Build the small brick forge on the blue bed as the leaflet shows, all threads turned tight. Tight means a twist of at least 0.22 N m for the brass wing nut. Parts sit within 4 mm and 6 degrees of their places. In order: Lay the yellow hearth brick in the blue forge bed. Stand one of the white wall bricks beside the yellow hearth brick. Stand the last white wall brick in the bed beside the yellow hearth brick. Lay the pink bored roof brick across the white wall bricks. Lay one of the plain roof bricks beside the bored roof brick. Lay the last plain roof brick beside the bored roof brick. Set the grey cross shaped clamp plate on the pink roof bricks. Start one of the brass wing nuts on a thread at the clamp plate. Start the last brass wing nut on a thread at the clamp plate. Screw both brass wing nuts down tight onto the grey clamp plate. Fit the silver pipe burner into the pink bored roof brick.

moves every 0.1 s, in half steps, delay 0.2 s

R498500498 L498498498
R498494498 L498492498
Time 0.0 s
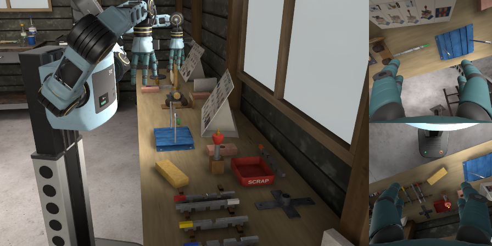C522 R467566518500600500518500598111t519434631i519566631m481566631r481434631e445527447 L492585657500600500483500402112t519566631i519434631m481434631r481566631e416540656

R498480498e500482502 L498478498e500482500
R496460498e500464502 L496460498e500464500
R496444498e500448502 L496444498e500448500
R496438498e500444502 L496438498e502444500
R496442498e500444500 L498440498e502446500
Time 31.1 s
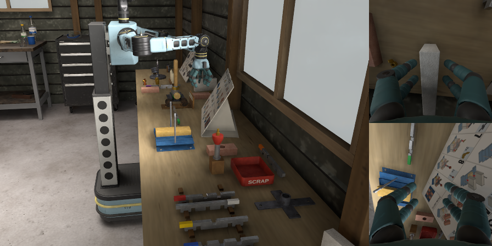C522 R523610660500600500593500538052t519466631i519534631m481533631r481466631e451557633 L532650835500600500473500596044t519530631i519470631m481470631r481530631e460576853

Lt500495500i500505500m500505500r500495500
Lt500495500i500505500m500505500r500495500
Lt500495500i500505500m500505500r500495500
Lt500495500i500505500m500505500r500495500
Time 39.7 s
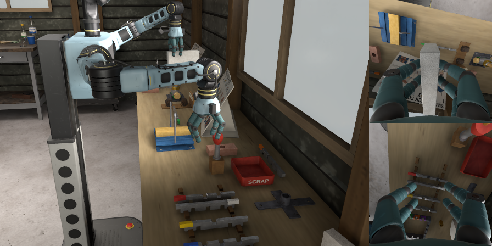C522 R523610488500600500593500537052t519466631i519534631m481533631r481466631e451557460 L495573670500600500469500595025t519519630i519478631m481478631r481519631e433549704

B532429499
B531429499
B531430500
B530431500
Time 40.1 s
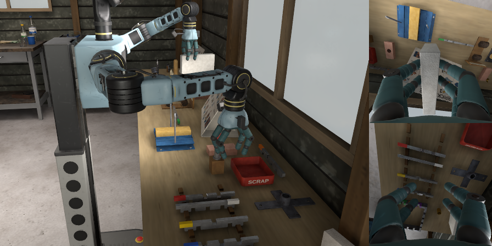C522 R542610457500600500593500537052t519466631i519534631m481533631r481466631e468557433 L514573639500600500469500595025t519519630i519478631m481478631r481519631e450549676

B529433499
B528436499
B528438499
B527441500
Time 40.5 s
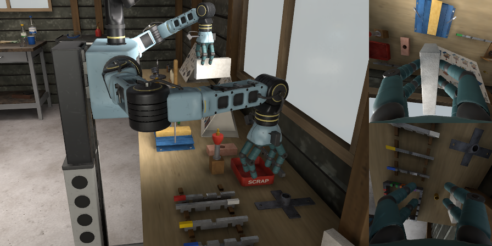C522 R556611434500600500593500537052t519466631i519534631m481533631r481466631e484557407 L529573616500600500469500595025t519519630i519478631m481478631r481519631e467549650

B525444500
B523448500
B521451500
B520455500
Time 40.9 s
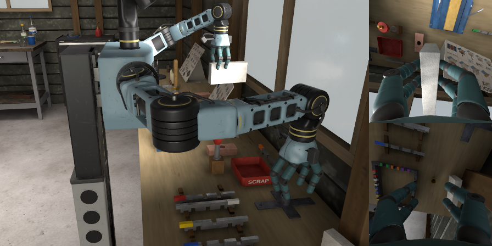C522 R571611410500600500593500537052t519466631i519534631m481533631r481466631e498557385 L544573592500600500469500595025t519519630i519478631m481478631r481519631e481549629

B518459499
B516464499
B514469500
B512474500
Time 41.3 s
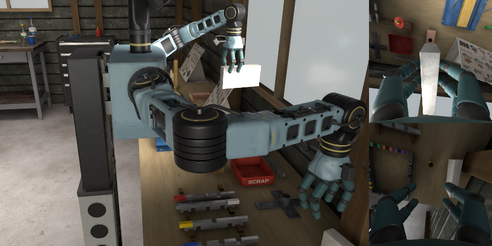C522 R580611396500600500593500537052t519466631i519534631m481533631r481466631e508557369 L553573578500600500469500595025t519519630i519478631m481478631r481519631e491549613

B509479500
B507484500
B504490500
B502495500
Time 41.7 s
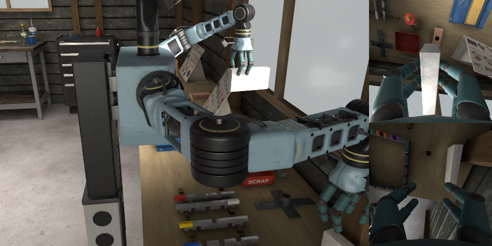C522 R585611387500600500593500537052t519466631i519534631m481533631r481466631e513557361 L558573569500600500469500595025t519519630i519478631m481478631r481519631e496549604

hold
hold
hold
hold
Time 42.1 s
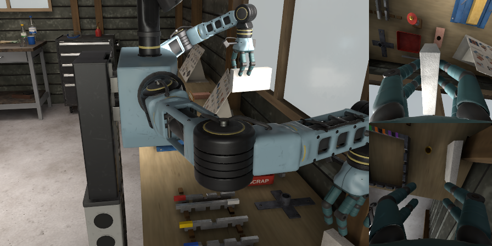C522 R586610387500600500593500537052t519466631i519534631m481533631r481466631e514557359 L558573569500600500469500595025t519519630i519478631m481478631r481519631e497549603

hold
R512518504
R530538510
R554568517
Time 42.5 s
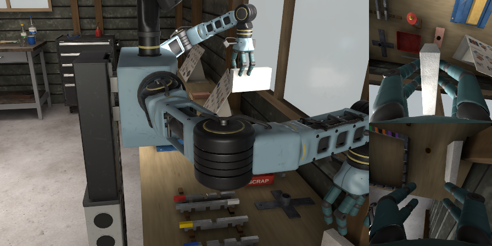C522 R586611387500600500593500537052t519466631i519534631m481533631r481466631e514557360 L559573569500600500469500595025t519519630i519478631m481478631r481519631e497549603

R574590523
R584602527
R582600527
R570586523
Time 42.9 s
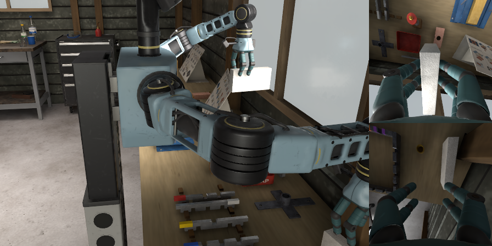C522 R599626390499600500593501537052t519466631i519534631m481533631r481466631e525558365 L559573569500600500469500595025t519519630i519478631m481478631r481519631e497549603

R554568517
R534546511
R518526508
R508512504
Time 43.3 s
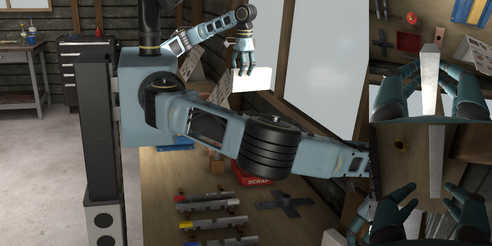C522 R608637393499600500593501537052t519466631i519534631m481533631r481466631e535562373 L559573569500600500469500595025t519519630i519478631m481478631r481519631e497549603

hold
hold
hold
hold
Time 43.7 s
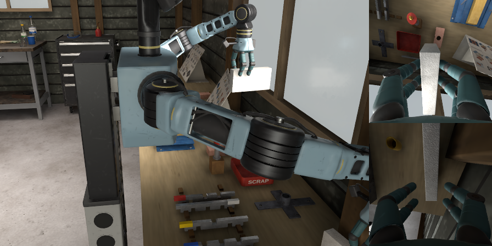C522 R608638394500600500593500537052t519466631i519534631m481533631r481466631e537563375 L559573569500600500469500595025t519519630i519478631m481478631r481519631e497549603

R500514498500500498500
R502532498e512508512
R502548498e514512516
R500554498
R498550500
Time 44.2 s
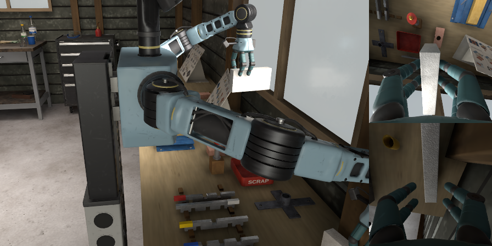C522 R609642393500600500593500537052t519466631i519534631m481533631r481466631e538564376 L559573569500600500469500595025t519519630i519478631m481478631r481519631e497549603

R498542500
R498526500
R498514500
hold
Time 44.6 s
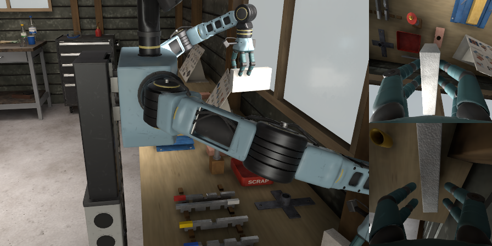C522 R609650393500600500593500537052t519466631i519534631m481533631r481466631e539566377 L559573569500600500469500595025t519519630i519478631m481478631r481519631e497549603

hold
hold
Rt500505500i500495500m500495500r500505500
hold
Rt500505500i500495500m500495500r500505500
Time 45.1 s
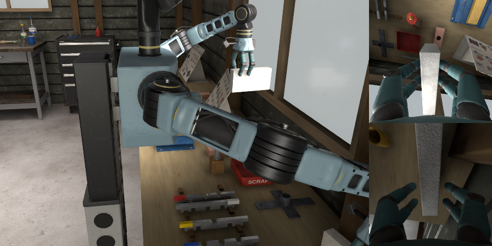C522 R609650393500600500593500537048t519468631i519533631m481532631r481468631e539567378 L559573569500600500469500595025t519519630i519478631m481478631r481519631e497549603

Rt500505500i500495500m500495500r500505500
Rt500505500i500495500m500494500r500505500
Rt500505500i500495500m500494500r500505500
Rt500505500i500495500m500494500r500505500
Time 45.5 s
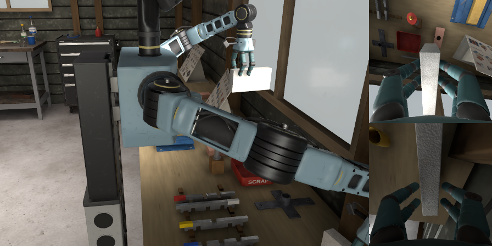C522 R609650393500600500593500537037t519474631i519527631m481526631r481473631e539567378 L559573569500600500469500595025t519519630i519478631m481478631r481519631e497549603

Rt500505500i500495500m500494500r500505500
Rt500505500i500495500m500494500r500505500
Rt500500499i500495500m500499500r500501500
Rt500506498i500492498m500490497r500508498
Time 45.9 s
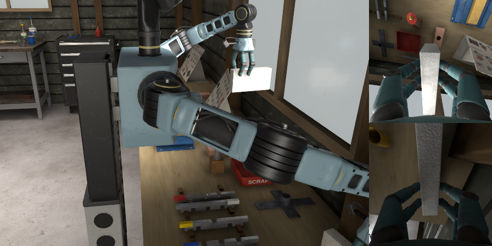C522 R609650393500600500593500537029t519477632i519522631m481522632r481477631e539567378 L559573569500600500469500595025t519519630i519478631m481478631r481519631e497549603

Rt500519493i500474489m500472488r500527489
Rt500530486i500460477m500458475r500541476
Rt500533483i500457471m500455469r500545471
R496494500 L496498496
R496480500t500531484i500457471r500543472 L488506480500502498500
R496460500t500530484 L479518456500504498500
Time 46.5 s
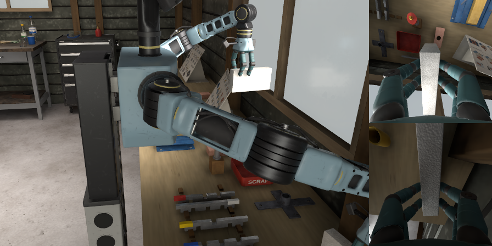C522 R609650393500600500593500537025t519480630i519521631m481520631r481479631e539567377 L559573569500600500469500595025t519519630i519478631m481478631r481519631e497549603

R494430502 L465534425500508498500t500472487
R484404504500500500500 L454548397500512498500
R456388513 L444558375500514500500
R420390523 L440564365500516500500
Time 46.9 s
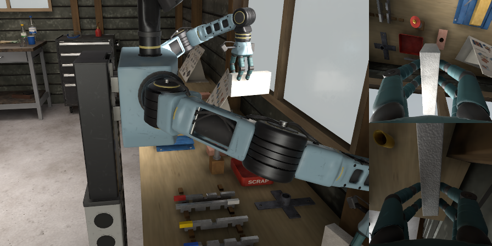C522 R608640394501600500593499537025t519480630i519521631m481520631r481479631e537563375 L554579556501600501474500596025t519519630i519478631m481478631r481519631e498550603

R385412536 L442562369498514500500e550506475
R361438542 L446556381498514500500e554500469
R347458548 L454546401498510500500
R341466550 L465536423498508500500
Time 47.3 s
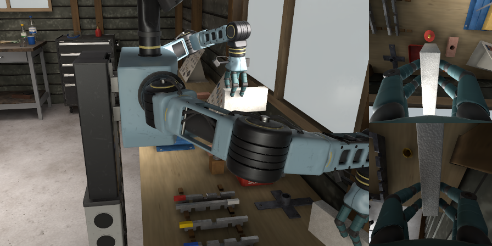C522 R594627398502600499593499537025t519480630i519521631m481520631r481479631e525559365 L546589538501600501481499598025t519519630i519479631m481478631r481519631e505551599

R341470552 L477522450498506498500
R349470552 L486512472
R383474552
R425476551
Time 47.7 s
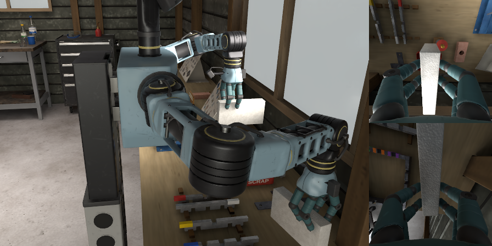C522 R569622406502600499593499537025t519480630i519521631m481520631r481479631e509560358 L542594527501600501484500599025t519519630i519479631m481478631r481519631e511551596

R479480540
R516484528
R530490516
R522492508
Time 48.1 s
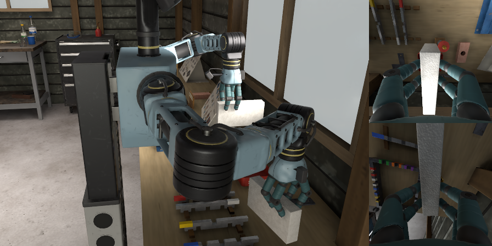C522 R562619413501600499593499537025t519480630i519521631m481520631r481479631e509560358 L542594527501600500485500599025t519519630i519479631m481478631r481519631e511551596

hold
L494496500
hold
hold
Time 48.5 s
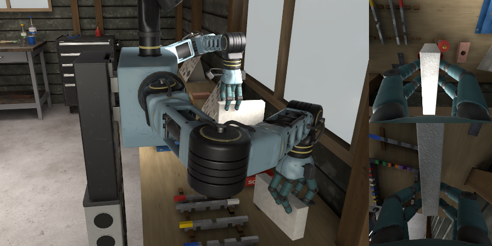C522 R565618413501600499593500537025t519480630i519521631m481520631r481479631e511559358 L542594527501600500485500599025t519519630i519479631m481478631r481519631e511551596

L498498502500500500500
hold
B499502500
L496496500 B498507500
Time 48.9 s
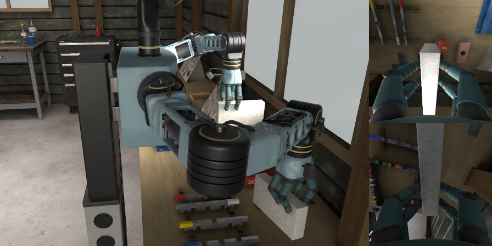C522 R565619413500600499593500537025t519480630i519521631m481520631r481479631e511559359 L542594527500600500485500599025t519519630i519479631m481478631r481519631e511552596

R496496502 B495514500
Rt500530486 B492522500
B490530500
B488537500
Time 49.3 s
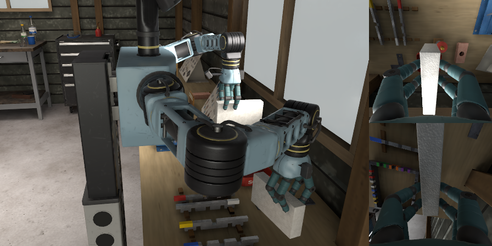C522 R563619418500600500593500537025t519480630i519521631m481520631r481479631e509559363 L540594531500600500485500599025t519519630i519479631m481478631r481519631e508552600

B485544499
B483550499
B481555499
B480559500
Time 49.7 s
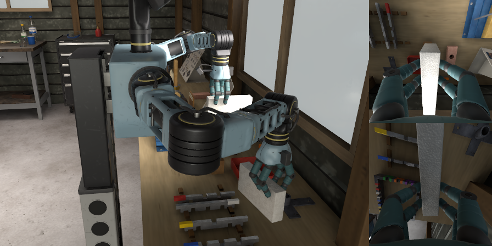C522 R554619434500600500593500537025t519479630i519521631m481520631r481479631e500559380 L531594547500600500485500599025t519519630i519479631m481478631r481519631e500552617

B478564500
B477567500
B476569499
B476570499
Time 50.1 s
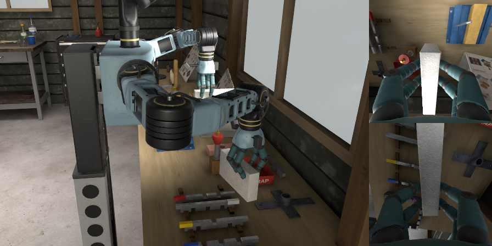C522 R542619459500600500593500537025t519479630i519521631m481520631r481479631e488559404 L519594572500600500485500599025t519519630i519479631m481478631r481519631e488551641

B476571499
B476571499
B477570499
B477568500
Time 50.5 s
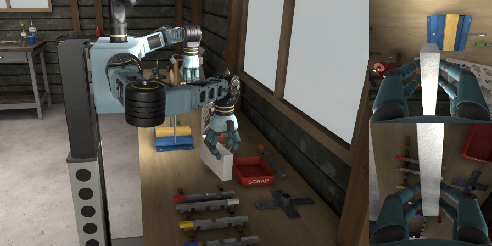C522 R527619486501600500593500537025t519479630i519521631m481520631r481479631e473559431 L505594599500600500485500599025t519519630i519479631m481478631r481519631e474551668

B478564500
B479560500
B481556499
B483551499
